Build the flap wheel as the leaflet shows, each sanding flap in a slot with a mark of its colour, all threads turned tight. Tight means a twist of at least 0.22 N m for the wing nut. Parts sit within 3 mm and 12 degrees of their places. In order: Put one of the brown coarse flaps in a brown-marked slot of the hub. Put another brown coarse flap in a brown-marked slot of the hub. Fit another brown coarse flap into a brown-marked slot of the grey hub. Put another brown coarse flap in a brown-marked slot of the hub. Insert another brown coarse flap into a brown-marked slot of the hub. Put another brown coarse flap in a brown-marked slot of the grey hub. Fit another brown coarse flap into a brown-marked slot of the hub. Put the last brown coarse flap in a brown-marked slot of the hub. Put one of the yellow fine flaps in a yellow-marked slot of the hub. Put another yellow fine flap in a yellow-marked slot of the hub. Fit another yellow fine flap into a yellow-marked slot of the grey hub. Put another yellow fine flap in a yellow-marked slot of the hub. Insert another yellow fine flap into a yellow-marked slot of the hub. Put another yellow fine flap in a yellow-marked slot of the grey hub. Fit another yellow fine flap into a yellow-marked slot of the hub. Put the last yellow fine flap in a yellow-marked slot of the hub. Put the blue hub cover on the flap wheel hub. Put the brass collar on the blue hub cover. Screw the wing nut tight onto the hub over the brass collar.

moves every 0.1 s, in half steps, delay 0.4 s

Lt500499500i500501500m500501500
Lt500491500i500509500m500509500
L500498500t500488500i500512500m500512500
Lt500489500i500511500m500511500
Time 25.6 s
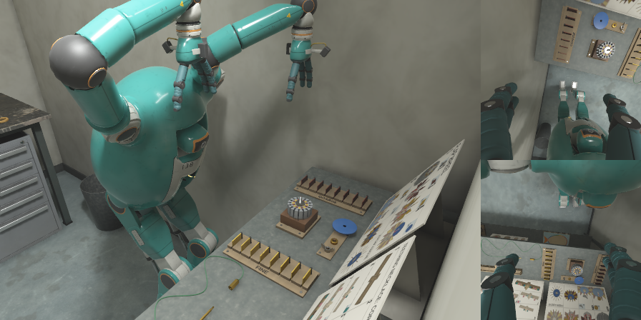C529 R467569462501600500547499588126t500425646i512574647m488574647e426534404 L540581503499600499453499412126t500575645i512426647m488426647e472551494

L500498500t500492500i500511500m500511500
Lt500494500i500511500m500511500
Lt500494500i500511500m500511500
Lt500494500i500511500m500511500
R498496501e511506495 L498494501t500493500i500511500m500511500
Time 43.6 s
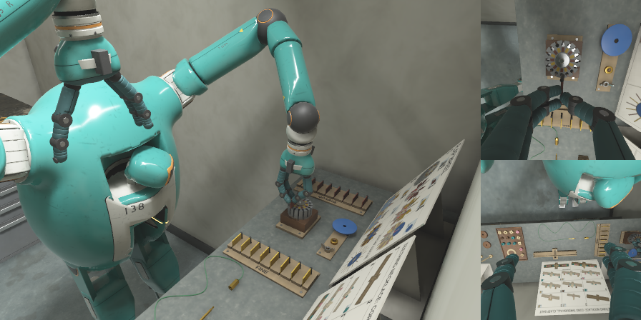C529 R444555373501600500561499579126t500425646i512574647m488574647e404534320 L529635437495600504578506438000t500507644i512494646m488494645e518534495

hold
hold
hold
hold
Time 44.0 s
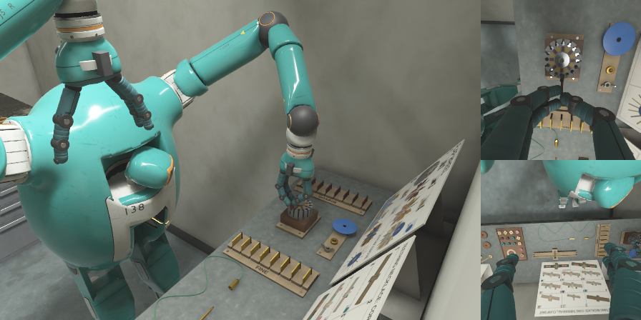C529 R444555373501600500561499579126t500425646i512574647m488574647e405534320 L529635437495600504578506438000t500507644i512494646m488494645e518535496

L498504500
L496508500
L496512500
L496512500
L496512502
L496510502
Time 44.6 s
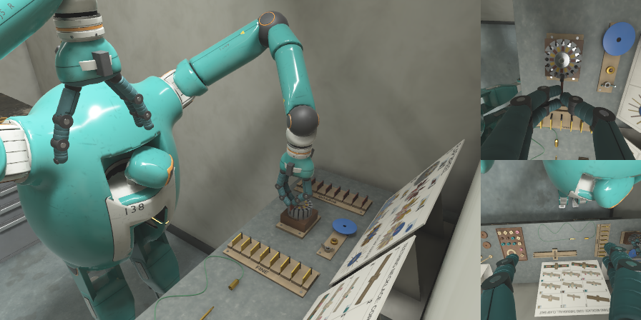C529 R444555373501600500561499579126t500425646i512574647m488574647e405534320 L529635437495600504578506438000t500507644i512494646m488494645e518535495

L498510500
L498508500
L500510500e504508500
L500510500e506512501
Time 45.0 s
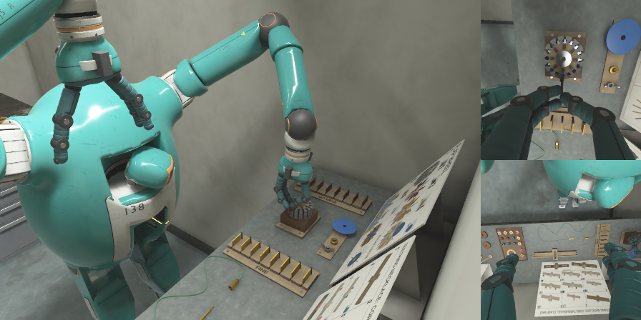C529 R444555373501600500561499579126t500425646i512574647m488574647e405534320 L528638437495600504578506438000t500507644i512494646m488494645e519536494

L500512500e506512501
L500512500e506512499
L502510500e504508502
L500512500e504510498
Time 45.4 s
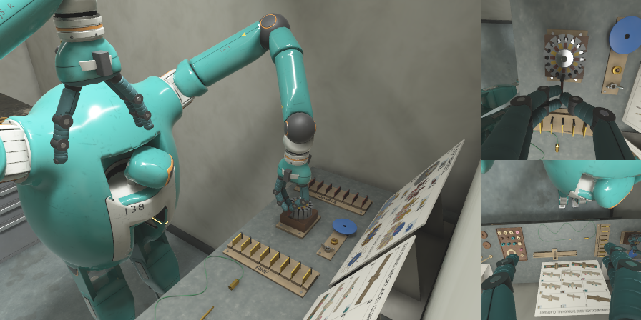C529 R444555373501600500561499579126t500425646i512574647m488574647e405534320 L528640437495600504578506438000t500507644i512494646m488494645e520537494

L500510500e504510498
L500512500e504510498
L500512500e504508498
L500508500e502504500
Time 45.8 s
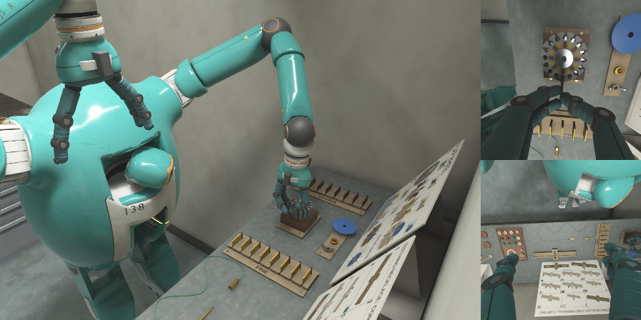C529 R444555373501600500561499579126t500425646i512574647m488574647e405534320 L528642437495600504578506438000t500507644i512494646m488494645e521540494

Le502504498
hold
hold
Lt500481489i500516491m500516492
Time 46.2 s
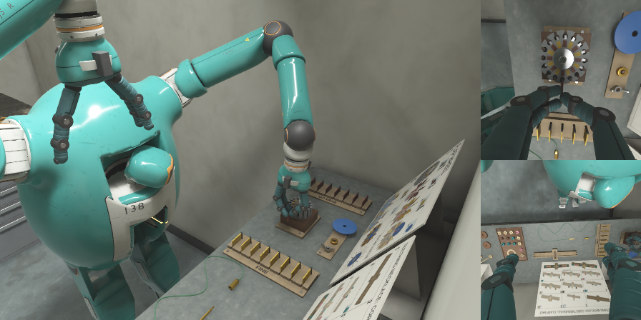C529 R444555373501600501561499579126t500425646i512574647m488574647e405534320 L528645437495600504578506438000t500507644i512494646m488494645e522541493

Lt500495498i500504498m500504498
Lt500501500i500499500m500499500
Lt500502500i500498500m500498500
Li500498500m500498500
hold
L500494500
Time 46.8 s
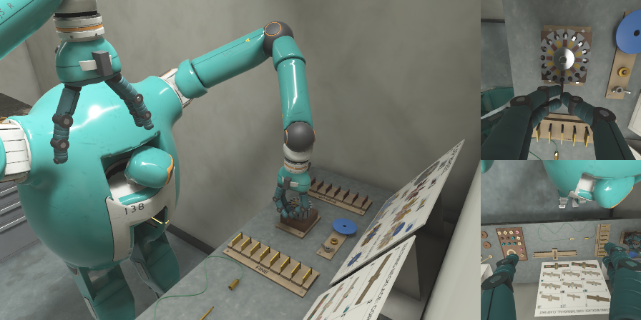C529 R444555373501600500561499579126t500425646i512574647m488574647e405534320 L528645437495600504578506438000t500508644i512493646m488493646e522541493

L500474500
L503456506
L513450526
L524456553
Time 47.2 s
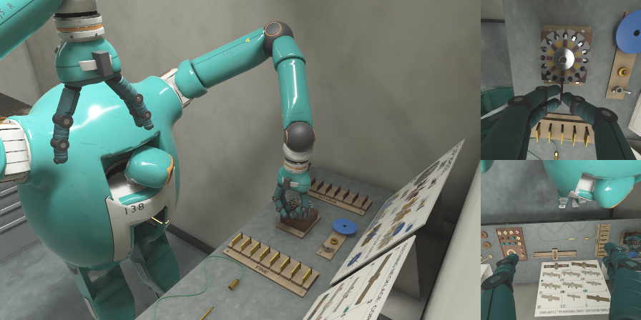C529 R444555373501600500561499579126t500425646i512574647m488574647e405534320 L528645437495600504578506438002t500510644i512491646m488491646e521541494

L536476583498500498500t500501500i500498500m500498500e485510595
L548492602t500502501e483526605
L551500609498500498500t500503501i500498500m500498500
L551502609
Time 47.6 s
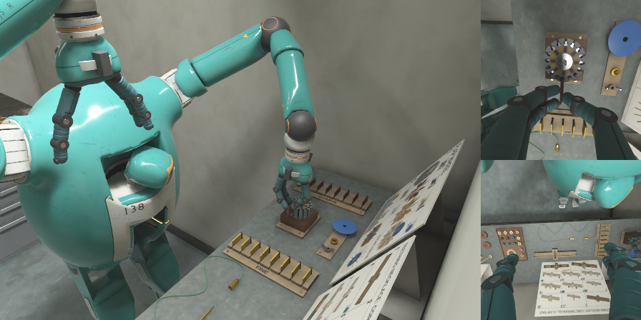C529 R444555373501600501561499579126t500425646i512574647m488574647e405534320 L530636440495600504578506438002t500510644i512491646m488491646e519538503

L552500605498502498500m500499501
L550508607498500498500i500499501
L545528598
L540550585500500498500
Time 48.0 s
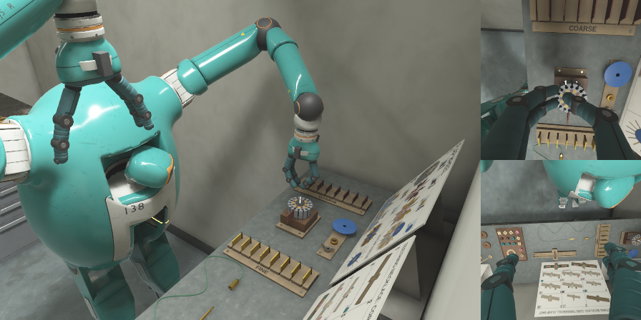C529 R444555373501600501561499579126t500425646i512574647m488574647e405534320 L540634462497600502578503438006t500512645i512489646m488489646e514544525

L529560562
L519562541500500498500
L510554517e517488476
L503546506500500498500e520484468
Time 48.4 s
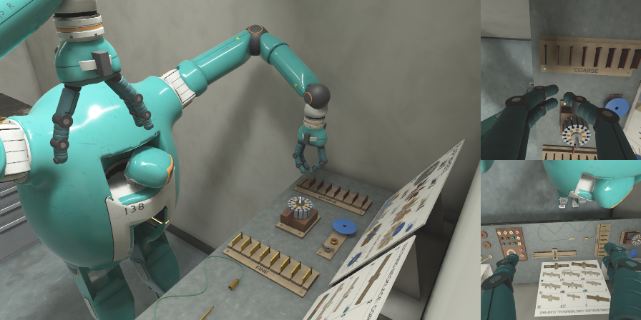C529 R444555373501600500561499579126t500425646i512574647m488574647e405534320 L551638484499600500578501438008t500513645i512488647m488488647e508550538

L500530500e514486471
L500520500e510492481
Le505496491
hold
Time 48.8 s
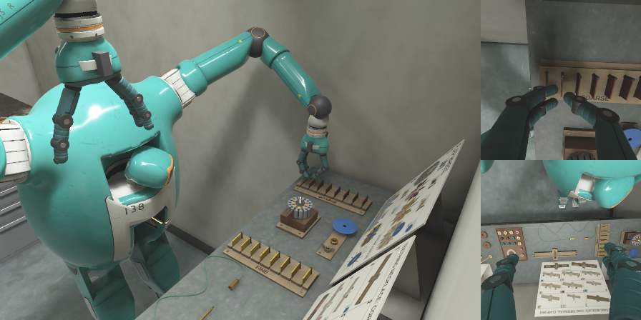C529 R444555373501600500561499579126t500425646i512574647m488574647e405534320 L554650491499600500578501438008t500513645i512488647m488488647e511549533

hold
hold
hold
L498500498
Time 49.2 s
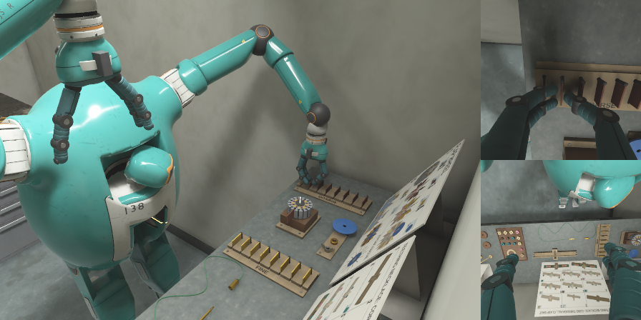C529 R444555373501600500561499579126t500425646i512574647m488574647e405534320 L554654491500600500578500438008t500513645i512488647m488488647e512548531

hold
L498500498
hold
hold
hold
